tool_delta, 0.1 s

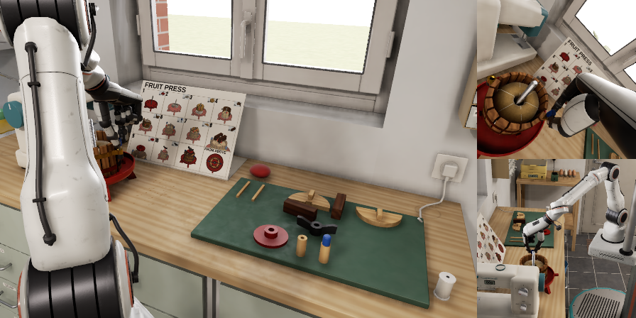R -341 408 997, 8 100 3, 25 -4 97, 4, tips 22 45 176, 23 78 179, 9 64 90, -14 61 80, -31 59 73. Base. Camera 582, 1 42 91, 100 -3 0

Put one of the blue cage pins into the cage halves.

R501499511500500500496t500507498i501493498m500500501r500500500l501500500 B500500500
